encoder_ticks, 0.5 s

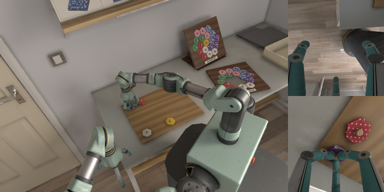R joints 85 9 -81 38 -136 110 12, 669 -140 817, 0 0 -100, -94 33 0, 8, tips 0 -12 132, 10 6 132, -10 5 132. L joints 96 56 -75 127 -122 131 -64, 375 254 958, 0 0 -100, 0 -100 0, 142, tips 0 82 147, 71 -41 147, -71 -41 147. Torso joints 263. Base. Camera -57 435 1781, 51 -50 -70, -78 -61 -14
3010,2151,1129,2475,504,3301,2180,8,0,-12,132,10,6,132,-10,5,132,3145,2682,1199,3494,660,3537,1322,142,0,82,147,71,-41,147,-71,-41,147,263,0,0,2048

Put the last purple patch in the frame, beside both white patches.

3038,2208,1120,2581,507,3349,2208,0,0,-5,127,1,0,125,0,0,125,3145,2681,1199,3495,660,3537,1323,142,0,82,147,71,-41,147,-71,-41,147,263,0,0,2048
